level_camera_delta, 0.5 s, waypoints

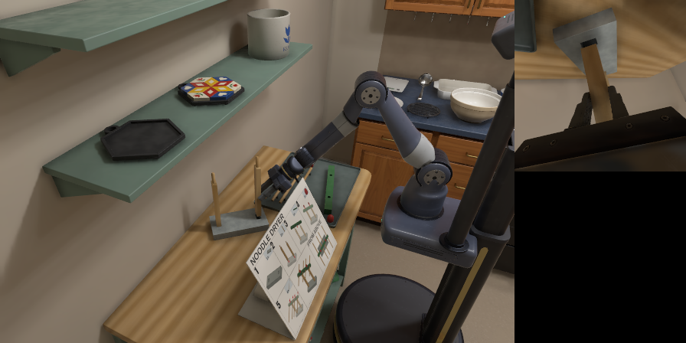R -7 875 1080, -76 62 -20, 25 0 -97, 29. Base. Camera 1865, -1 58 82, 100 2 0

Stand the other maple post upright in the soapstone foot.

R500511498500501499489 B500500500
